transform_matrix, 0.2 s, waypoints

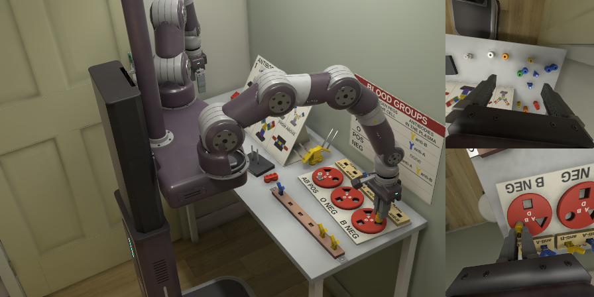R 500 -299 64, -1 0 -100, 2 100 0, 13. L 239 499 200, 0 0 -100, 0 100 0, 94. Base. Camera -316 -1201 1164, 28 76 -58, 91 -40 -8
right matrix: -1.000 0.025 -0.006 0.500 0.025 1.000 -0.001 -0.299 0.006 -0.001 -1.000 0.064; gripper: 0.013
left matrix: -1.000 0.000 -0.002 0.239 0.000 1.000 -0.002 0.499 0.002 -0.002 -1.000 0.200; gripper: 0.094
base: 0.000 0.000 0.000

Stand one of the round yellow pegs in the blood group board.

right matrix: -1.000 0.025 0.000 0.499 0.025 1.000 -0.002 -0.299 0.000 -0.002 -1.000 0.060; gripper: 0.008
left matrix: -1.000 0.000 -0.001 0.239 0.000 1.000 -0.001 0.499 0.001 -0.001 -1.000 0.200
